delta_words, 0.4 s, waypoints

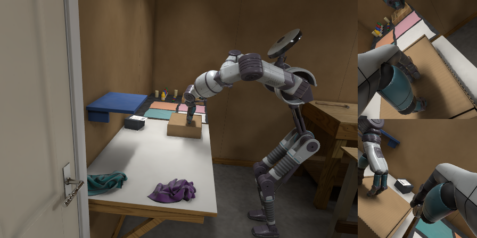R 212 445 1894, -48 87 -14, -84 -50 -24, 0, tips 19 50 152, 31 62 155, 6 63 155. L 119 565 1692, -7 100 3, -7 2 -100, 48, tips 21 -24 153, 30 -93 155, 6 -92 155. Base. Camera 1509, 2 32 95, 100 -7 0

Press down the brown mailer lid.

R left 1 down 1 open 1t501502500i500499500m500500499 L right 1 down 7 tipaway 0 open 1t501501500i500500500m500501500 B500500500
